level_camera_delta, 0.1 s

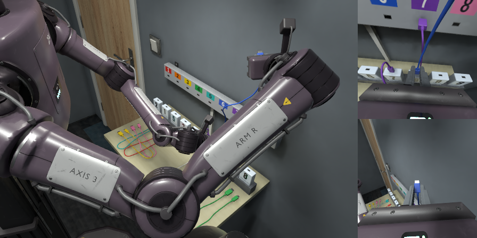R 217 295 608, 2 29 96, 99 -10 1, 15. L 156 679 673, 63 58 51, 63 0 -78, 11. Base. Camera 796, 0 63 77, 100 0 0

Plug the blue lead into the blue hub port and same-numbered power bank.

R502501501500500500485 L500509501499500502489 B500500500
